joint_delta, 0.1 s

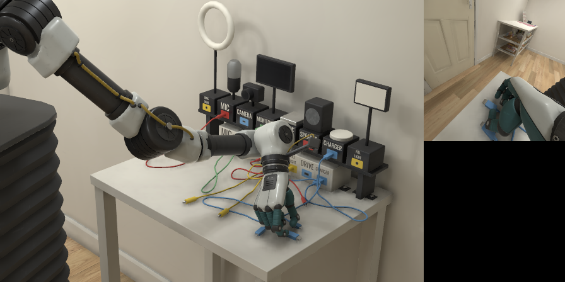R joints 21 36 47 2 -105 168, 266 -648 11, -3 -40 -91, -100 7 0, 14, tips 17 26 106, 17 68 108, 6 44 74, -10 40 66, -22 39 60. Torso joints 422. Base. Camera -978 -1025 809, 83 38 -41, 42 -91 1

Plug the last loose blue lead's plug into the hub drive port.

R524489442484535501501t500500500i500501500m501500500r500500500l500500500
